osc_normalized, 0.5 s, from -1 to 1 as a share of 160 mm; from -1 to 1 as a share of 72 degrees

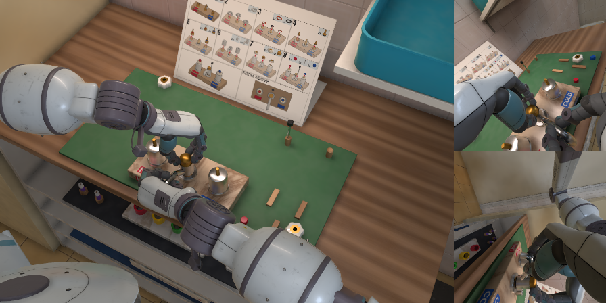R 519 279 109, 55 53 -64, -56 81 19, 7, tips 22 44 153, 30 74 155, 6 69 152. L 595 313 110, 1 -1 -100, -98 21 -1, 19, tips 19 -37 153, 35 -76 155, 8 -75 154. Base. Camera 236 -276 1043, 38 46 -80, 76 -65 -1

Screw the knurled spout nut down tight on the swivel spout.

[0.008, -0.016, 0.000, 0.000, 0.002, 0.031, 1.00, 0.000, -0.007, 0.002, 0.000, -0.007, -0.005, 0.000, 0.000, 0.000, 0.000, 0.000, 0.000, 0.000, 0.000, 0.000, 0.94, 0.000, 0.000, 0.000, 0.000, 0.000, 0.000, 0.000, 0.000, 0.000, 0.000, 0.000, 0.000]
